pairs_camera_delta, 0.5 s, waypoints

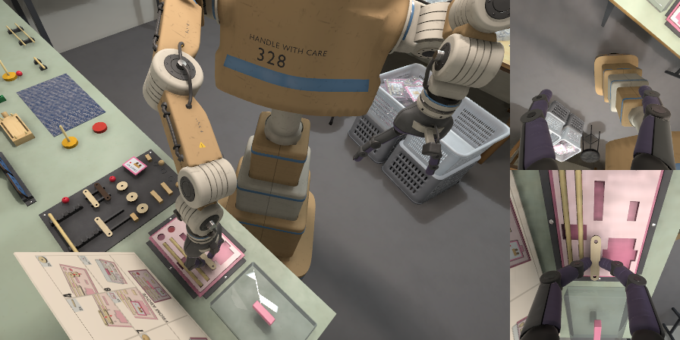R -118 212 737, -8 60 79, 70 -53 47, 9, tips 0 -13 146, 0 13 146. L 288 -15 631, -8 61 79, -98 -19 5, 126, tips 0 75 146, 0 -74 147. Base. Camera 757, 8 -61 -79

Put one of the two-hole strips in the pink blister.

R: position x=-1 y=+4 z=+3 rotation rx=-0.6 ry=-0.1 rz=+0.1 grip=-9 thumb thumb_x=+0 thumb_y=+8 thumb_z=-3 index index_x=+0 index_y=-13 index_z=-5 | L: position x=-1 y=+0 z=+0
